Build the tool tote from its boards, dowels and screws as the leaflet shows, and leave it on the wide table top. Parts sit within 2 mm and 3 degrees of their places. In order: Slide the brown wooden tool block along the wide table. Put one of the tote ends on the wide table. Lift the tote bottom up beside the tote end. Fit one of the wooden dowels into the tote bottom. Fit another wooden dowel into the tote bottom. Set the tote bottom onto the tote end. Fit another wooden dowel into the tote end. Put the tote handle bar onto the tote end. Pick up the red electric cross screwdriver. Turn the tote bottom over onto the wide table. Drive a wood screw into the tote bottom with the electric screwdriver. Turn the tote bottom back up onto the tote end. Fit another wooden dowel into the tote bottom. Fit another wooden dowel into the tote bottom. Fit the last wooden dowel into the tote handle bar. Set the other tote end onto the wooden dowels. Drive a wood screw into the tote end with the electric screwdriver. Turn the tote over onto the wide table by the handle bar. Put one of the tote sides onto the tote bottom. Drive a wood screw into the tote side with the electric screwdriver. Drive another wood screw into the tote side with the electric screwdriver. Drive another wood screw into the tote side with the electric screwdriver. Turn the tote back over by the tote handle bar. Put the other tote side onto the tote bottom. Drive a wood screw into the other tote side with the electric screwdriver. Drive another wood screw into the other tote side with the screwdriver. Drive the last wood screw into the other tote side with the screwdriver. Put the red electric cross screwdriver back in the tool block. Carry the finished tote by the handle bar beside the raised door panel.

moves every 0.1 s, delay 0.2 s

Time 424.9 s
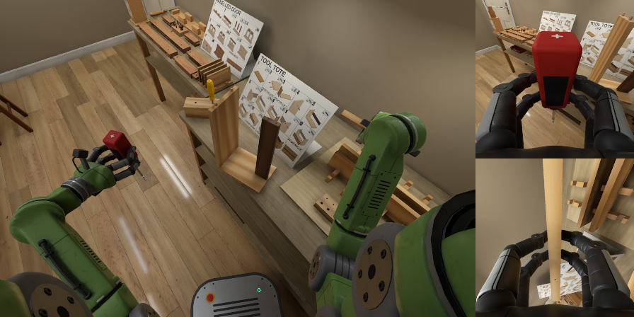C556 R601624356542566562452574453008t519489645i518513646m482513646r482488646e551631262 L417631342528535589595500470035t519525646i518475645m482475645r482525646e452632234

R500488498e499489499 L500488498i497551467m497550469r497450469e500488500
R500488498e499489499 L500488498i497551467m497550469r497450469e500488500
R500486498e500488500 L500486498i497551467m497550469r497450469e500488500
R500487499501500499500e500489500 L499487499i497551467m497550469r497450469e500488500
R500487499e500489500 L499487499i497551467m497550469r497450469e500489500
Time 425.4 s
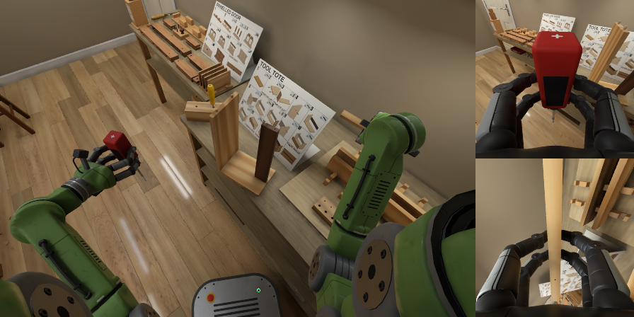C556 R601624356542566562452574453008t519489645i518513646m482513646r482488646e551631262 L417631342529535589595500470035t519525646i518475645m482475645r482525646e452632234

R500488499e500489500 L500488499i497551467m497550469r497450469e500490500
R500488498e500489500 L500489498i497551467m497550469r497450469e501490499
R500489498e500489500 L500489498i497551467m497550469r497450469e501490499
R500488498e500489501 L500487498i497551467m497550469r497450469e500489500
R500488498e500489501 L500487499i497551467m497550469r497450469e500489500
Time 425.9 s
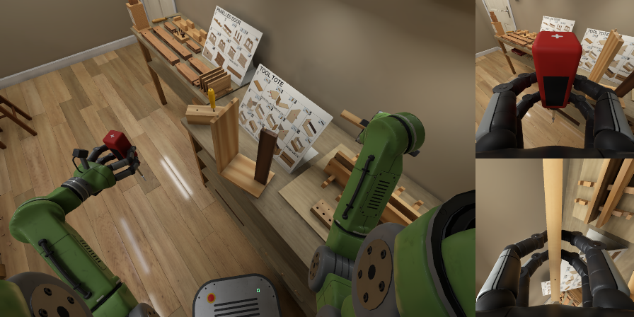C556 R601624356542566562452575453008t519489645i518513646m482513646r482488646e551631262 L417631342529535589595500470035t519525646i518475645m482475645r482525646e452632234

R500488498e500489501 L500489499i497551467m497550469r497450469e500489500
R500488499e500489501 L500489499i497551467m497550469r497450469e500490500
R499488499e500489501 L500489498i497551467m497550469r497450469e500490500
R499489499e500489500 L500489498i497551467m497550469r497450469e500490500
R500492498e499491499 L500492498i497551467m497550469r497450469e501490499
